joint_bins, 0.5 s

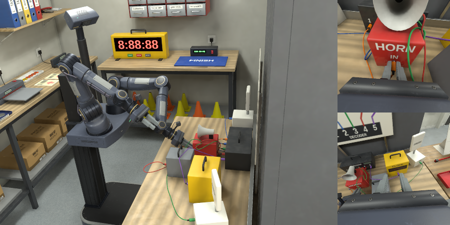R joints 44 1 28 120 82 -6 78, 502 -366 1151, 80 -14 -58, -17 -98 0, 32. L joints -6 89 35 80 37 -66 115, 621 -86 854, 82 1 -57, 1 -100 0, 13. Torso joints 586. Base. Camera 1006 -1769 1957, -26 86 -45, 97 25 -8

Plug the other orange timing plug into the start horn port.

128 127 128 129 128 129 128 75 128 126 128 135 129 123 129 64 128 128 128 128
